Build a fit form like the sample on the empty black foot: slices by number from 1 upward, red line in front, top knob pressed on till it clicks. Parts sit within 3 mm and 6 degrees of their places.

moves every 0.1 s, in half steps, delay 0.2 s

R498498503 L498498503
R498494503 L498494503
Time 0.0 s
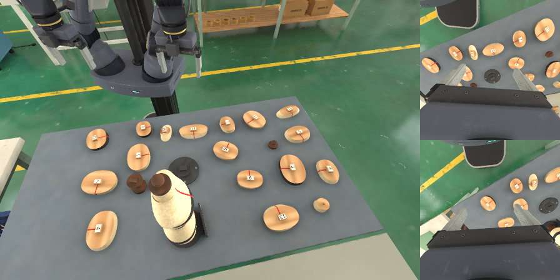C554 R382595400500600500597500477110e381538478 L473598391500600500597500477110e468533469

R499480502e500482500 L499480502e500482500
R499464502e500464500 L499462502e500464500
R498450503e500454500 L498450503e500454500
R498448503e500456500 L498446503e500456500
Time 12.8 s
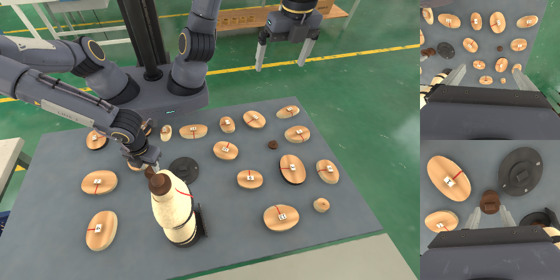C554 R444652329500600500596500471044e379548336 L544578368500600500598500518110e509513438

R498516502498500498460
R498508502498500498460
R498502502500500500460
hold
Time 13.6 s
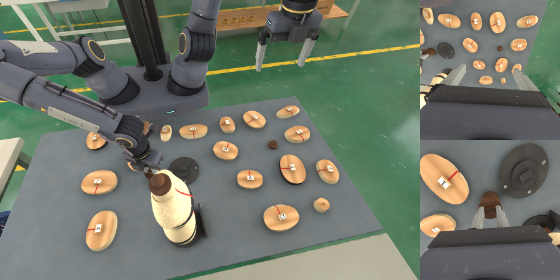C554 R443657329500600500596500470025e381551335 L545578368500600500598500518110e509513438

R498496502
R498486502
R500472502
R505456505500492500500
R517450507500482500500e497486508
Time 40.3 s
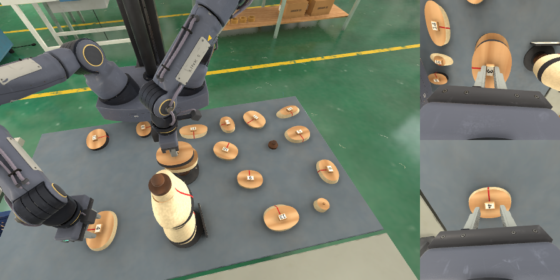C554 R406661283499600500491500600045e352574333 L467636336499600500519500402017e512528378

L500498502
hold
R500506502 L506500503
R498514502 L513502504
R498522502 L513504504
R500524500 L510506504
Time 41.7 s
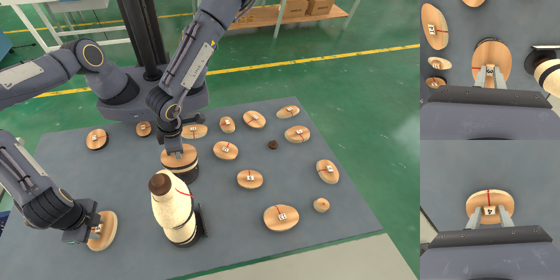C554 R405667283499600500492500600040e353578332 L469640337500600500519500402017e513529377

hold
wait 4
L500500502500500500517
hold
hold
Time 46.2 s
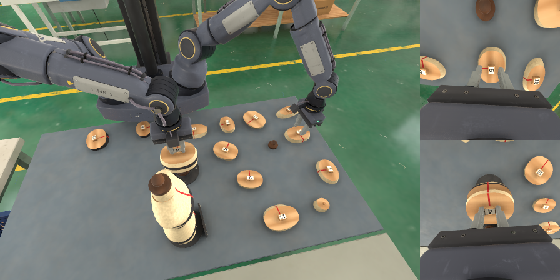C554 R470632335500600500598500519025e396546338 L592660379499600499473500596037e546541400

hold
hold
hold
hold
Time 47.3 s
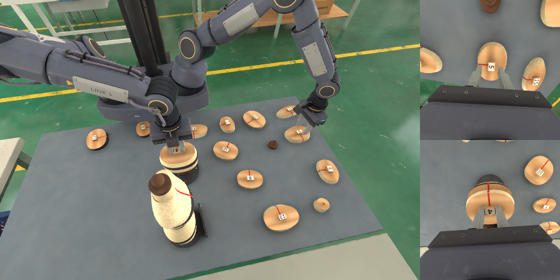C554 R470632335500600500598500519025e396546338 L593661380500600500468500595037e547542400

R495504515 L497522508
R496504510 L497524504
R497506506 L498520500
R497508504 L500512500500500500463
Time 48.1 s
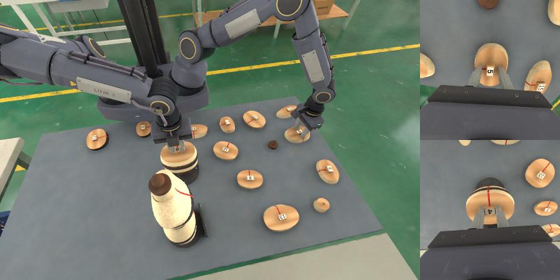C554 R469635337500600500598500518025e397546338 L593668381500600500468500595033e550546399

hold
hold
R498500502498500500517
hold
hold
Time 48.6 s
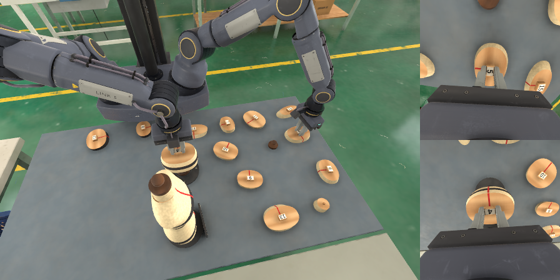C554 R469636337500600500598500518025e397547338 L593668381500600500468500595017e550546399

R498500502
hold
hold
R498496502 L498494502
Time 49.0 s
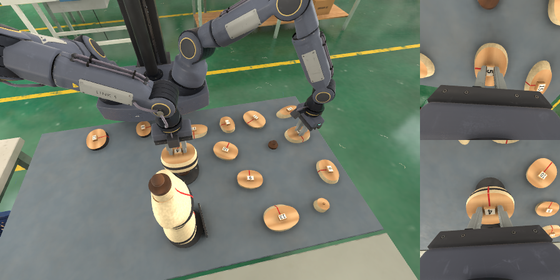C554 R469637337500600500598500518042e397547338 L593668381500600500468500595017e550546399

R498484502 L498482502
R491470503 L496466501500502500500
R468464509500498500500e466482508 L484450497500510500500
R440468516500496500494e441476512 L467442490500522500500
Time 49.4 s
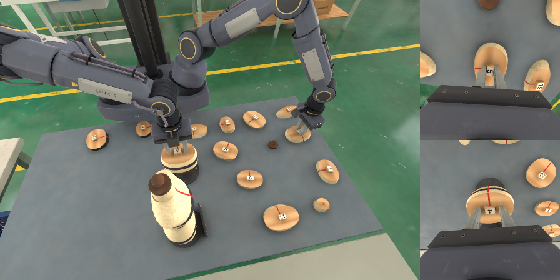C554 R469636337500600500598500518042e397546338 L593666381500600500468500595017e549545399

R407486520500494500500e420472516 L444440482500538500500
R384506524500492500500e405472522 L427442477500552500500
R374530524500490500500e404480524 L417446473500560500500
R378548523502492500500e415490524 L417454473500560500500
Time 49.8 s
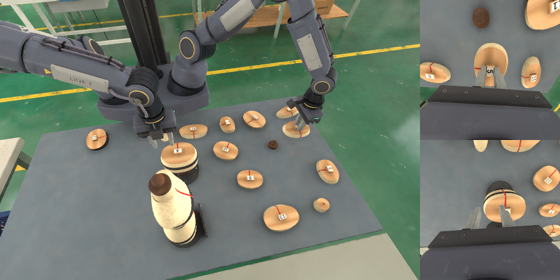C554 R455630340500600499598500522037e386541341 L585654378500600500488500599017e543536402

R383562520502492500500e426500517 L415458473500562500500
R389570519500494500500e435508513 L413462473500562502500
R397574518500494500500e446514507 L414464471500562502500
R404576516500494502500e453522502 L413464473500562500500
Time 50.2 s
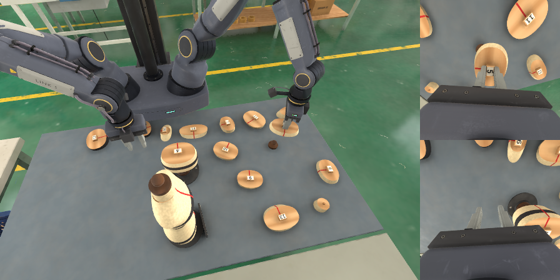C554 R430641344500600500596500528036e367538346 L568645372500600500532500595017e533526406

R419568512500494502500e462524495 L411464472500562500500
R437556511500494500500 L411466472500562500500
R458538509 L414468471500562500500
R475522506500498500500 L413470473500562500500
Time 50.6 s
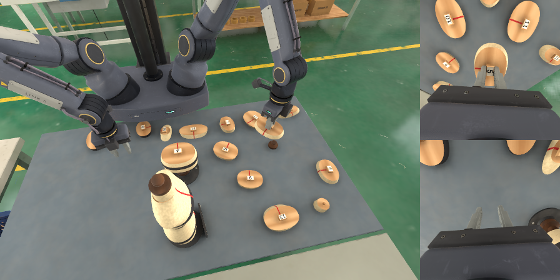C554 R412656347500600500595500532036e357542347 L550638366500600500571500571017e526520411

R487510502 L413472473500562500500
L414472471500562500500
L414474471500562502500
L412474470500564502500
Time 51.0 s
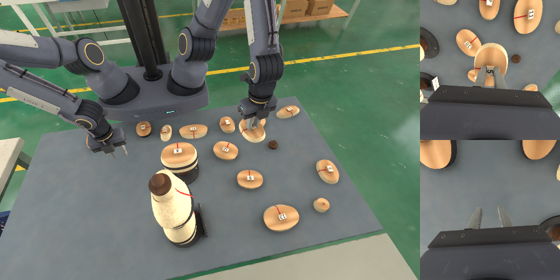C554 R407661348500600500594500533036e354545346 L532632359501600500595500533017e521517414

L411478472500564500500
L413480473500562500500
L413484473500562500500
L413486473500564500500
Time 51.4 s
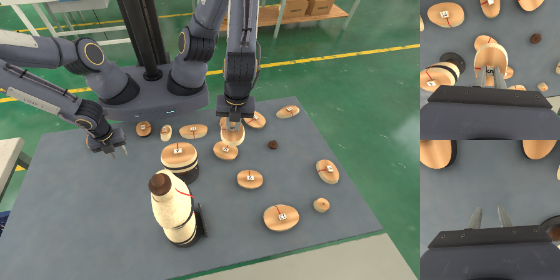C554 R407661348500600500594500533036e354545346 L513627353500600500599500486017e519516412

L413490473500564502500
L415492473500564502500e500514453
L416498471500564500500
L413502473500566500500
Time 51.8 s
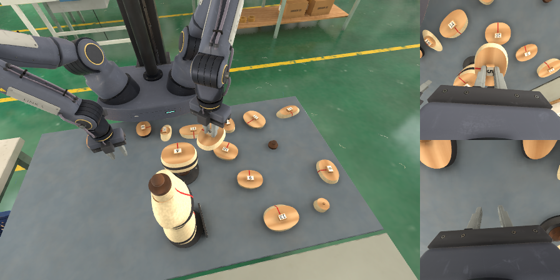C554 R407661348500600500594500533036e354545346 L495624346500600500582500443017e518517406

L415506473498564500500
L421508474498562502500
L435508478500552502500
L448508485500540500500
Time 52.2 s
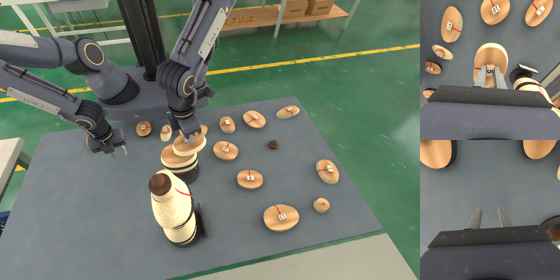C554 R407661348500600500594500533036e354545346 L477625340500600500546500411017e516521393

L465506492500526500500
L479504494498516500500
L490502498498508500500
hold
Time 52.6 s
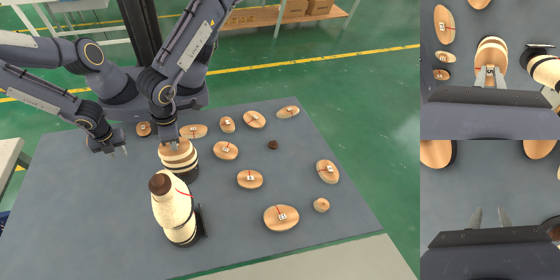C554 R407661348500600500594500533036e354545346 L467627337500600500521500402017e513525384

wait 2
L502498502
hold
R502500502 L504498503
L504498503
R502500500
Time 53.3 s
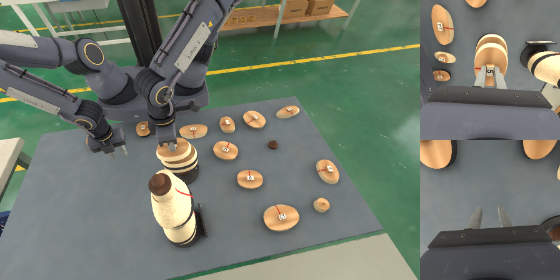C554 R407661348500600500594500533036e354545346 L467627336500600499519499402017e512525383

hold
hold
L508500503
L513502504
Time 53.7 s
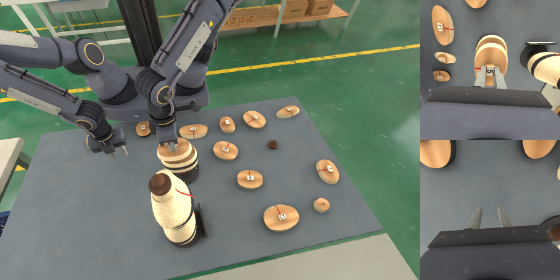C554 R407661348500600500594500533036e354545345 L467627336500600499519499402017e513525383

L513506506
L507508505
R500498502 L504508503
L502510500
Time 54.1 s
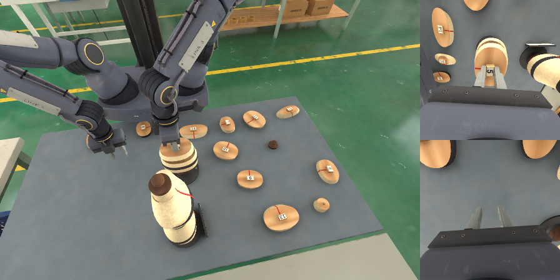C554 R407661348500600500594500533036e354545345 L469628337500600499519499402017e514525384

L500512502
L500514502
L500512502
L502510502
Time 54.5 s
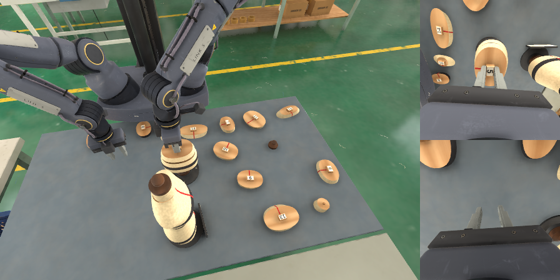C554 R407661348500600500594500533036e354545346 L469631337500600499519499402017e513526383

hold
hold
L500500502500500500517
hold
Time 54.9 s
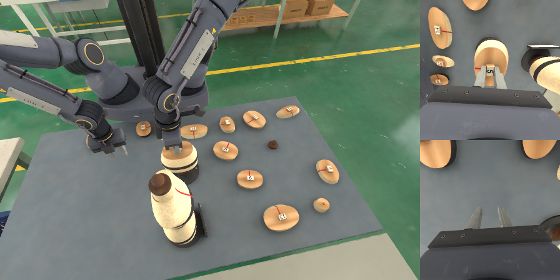C554 R407661348500600500594500533036e354545346 L469633337500600499519500402017e513526382

hold
hold
hold
hold
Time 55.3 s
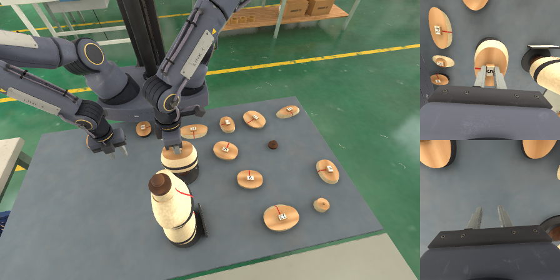C554 R407661348500600500594500533036e354545346 L469633337500600500519500402017e513527381

L502496502
L502484502
L506472503500498500500
L526464503500492500500
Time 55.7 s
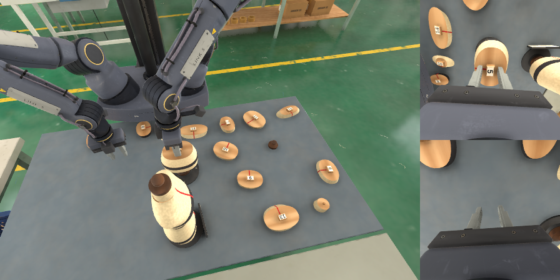C554 R407661348500600500594500533036e354545346 L470632337500600500519500402034e513526382

L553466501500484500503
L586478499500476502500
L608492501500468500500
L618506500500466500500
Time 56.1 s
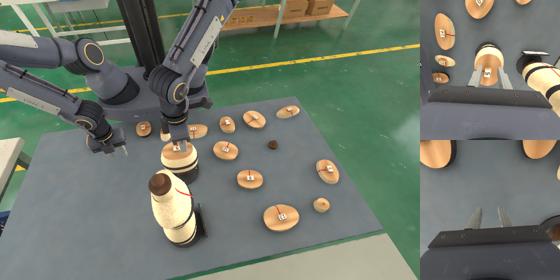C554 R407661348500600500594500533036e354545346 L477626337500600500527500404034e516524388

L622514501500464500500
L622520499500464500500
L620524501500466500500
L618528500500466500500
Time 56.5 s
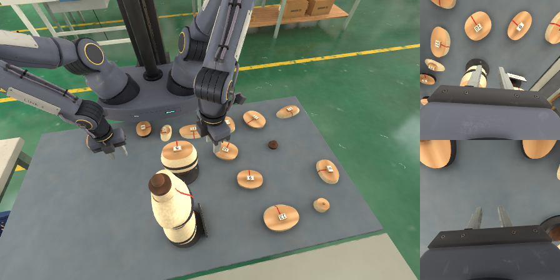C554 R407661348500600500594500533036e354545346 L502627337499600500551500414037e522523397

L618532500500464498500
L620534501500464498500e538528494
L616534500500466500500
L620536501500466500500
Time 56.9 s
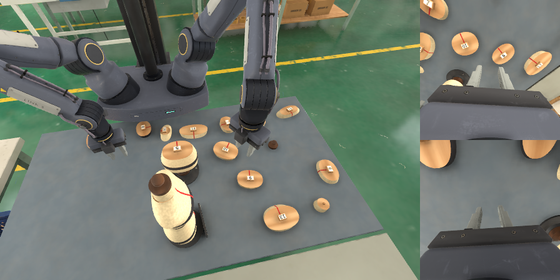C554 R407661348500600500594500533036e354545346 L524633336499600500569500427037e528526398

L614536500500468498500
L616538500500466498500
L614538500498466498500
L616540500498466500500
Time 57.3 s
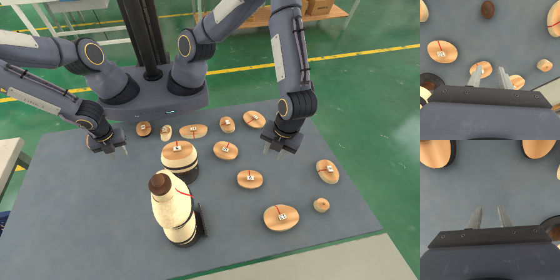C554 R407661348500600500594500533036e354545346 L552642336499600501586501449037e537533396

L614538500500466500500
L616538500500466500500
L616536500500464498500
L613536502498466498500
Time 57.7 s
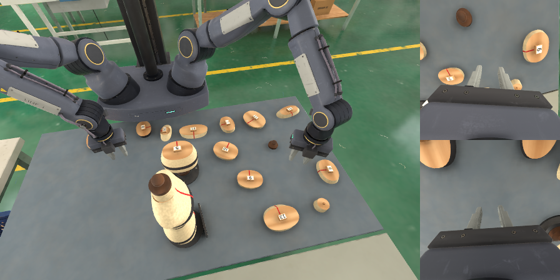C554 R407661348500600500594500533036e354545346 L577650336499600500596501472037e545544392

L608534501498468498500
L591528500500474498500
L573522499500478498500
L549514498498484500500
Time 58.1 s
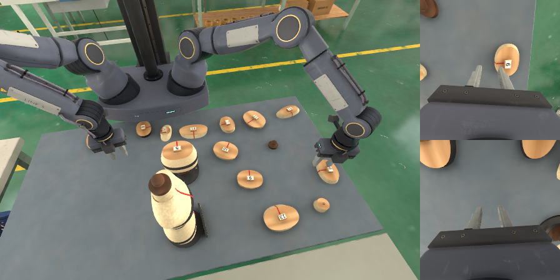C554 R407661348500600500594500533036e354545346 L601658336499600500600501496037e553561388

L528508501498490500500
L512502502
L502498500500500498500
hold
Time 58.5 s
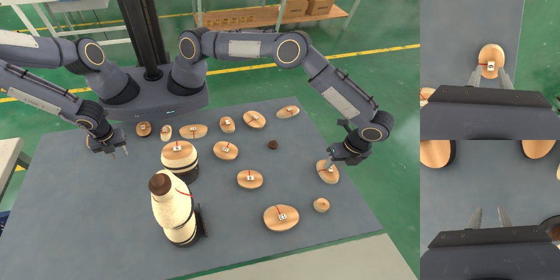C554 R407661348500600500594500533036e354545346 L610661336499600500600501506037e556574385

hold
hold
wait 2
L496496501
hold
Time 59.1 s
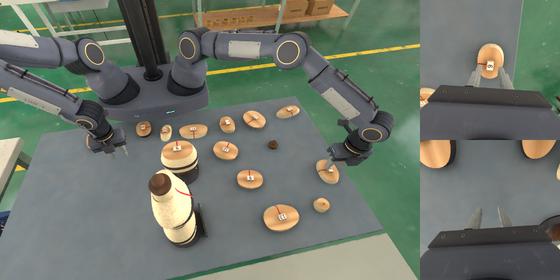C554 R407661348500600500594500533036e354545346 L610661336499600500600501506037e556575385

L496498501
hold
hold
L499504504
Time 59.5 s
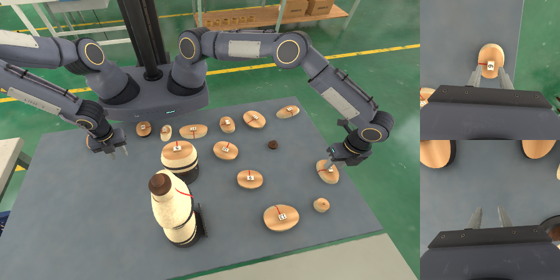C554 R407661348500600500594500533036e354545346 L610661335499600500600501506037e556574385

L499512504500498500500
L497520504
L498524502
L498522502
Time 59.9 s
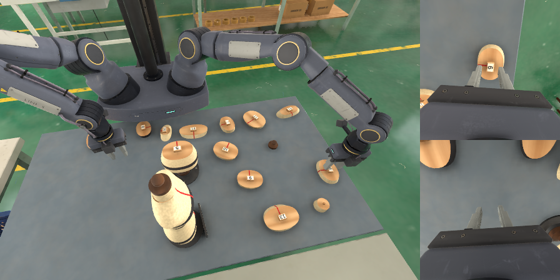C554 R407661348500600500594500533036e354545346 L610663336499600500600501506037e556575385

L498514502500500500463
hold
hold
hold
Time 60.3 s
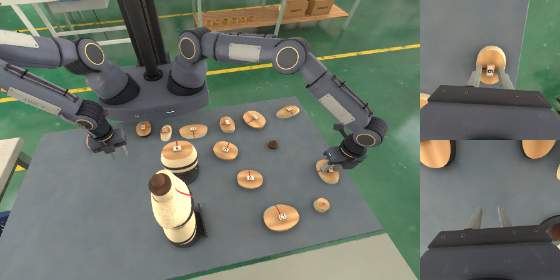C554 R407661348500600500594500533036e354545346 L610668336499600500600501506037e556578384

hold
hold
L498496502
L498482502
L494462501498502500500
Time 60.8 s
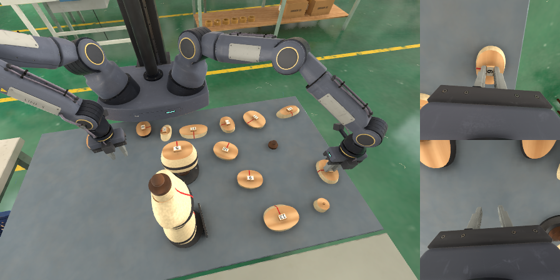C554 R407661348500600500594500533036e354545346 L610668336499600500600501506017e556578384

L475444502498508500500
L449434503500514500500
L420428502500522500500
L398432502500530500500e468398529
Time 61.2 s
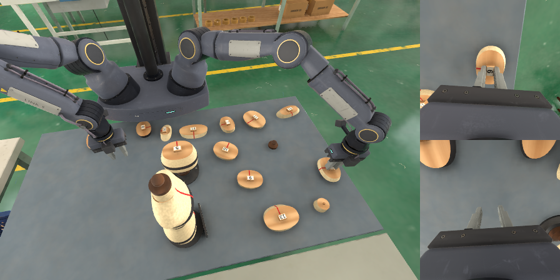C554 R407661348500600500594500533036e354545346 L608662336499600499600501504017e555572386

L384438502500534500500
L380442501502534500500
L382446502502532500500
L378448501500534502500
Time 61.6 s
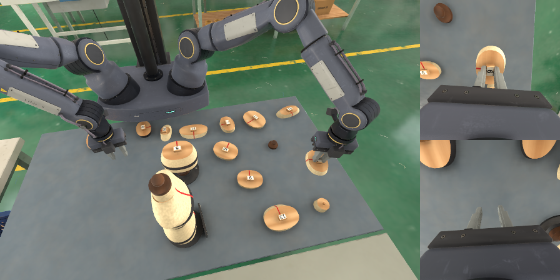C554 R407661348500600500594500533036e354545346 L589648336500600499599500484017e549550392

L378452501500534502500
L378452501500534500500
L376454500502534500500
L376456500502534502500
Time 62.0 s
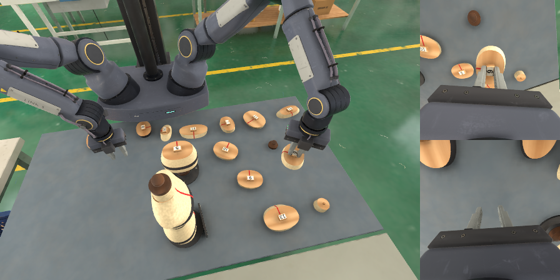C554 R407661348500600500594500533036e354545346 L564637336500600499592500461017e539535397

L376460500500534502500
L376462502500534500500
L378466503500534500500
L376468500500536500500
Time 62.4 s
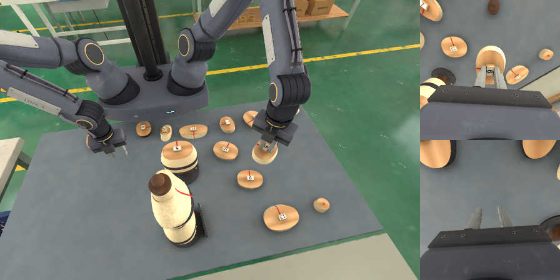C554 R407661348500600500594500533036e354545346 L538628335500600500580500439017e530526401

L374474500500536500500
L374480502500536502500
L373486504502536502500e484502475
L375492504502538500500
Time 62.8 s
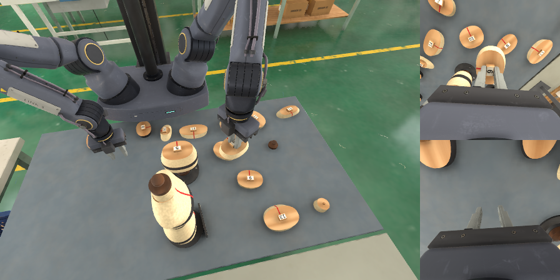C554 R407661348500600500594500533036e354545346 L512622335501600499561499421017e524522401

L380502503500536500500
L383508506500534502500
L397510506500530502500
L420510506500524500500
